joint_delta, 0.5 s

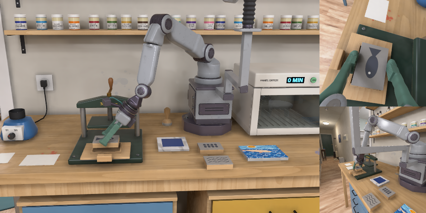R joints -45 61 102 66 -30 -25, 432 293 79, 63 -1 -77, -1 -100 1, 63. Camera 302 1317 491, -6 -96 -28, -100 6 0

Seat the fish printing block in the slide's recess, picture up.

R495517492490495516488
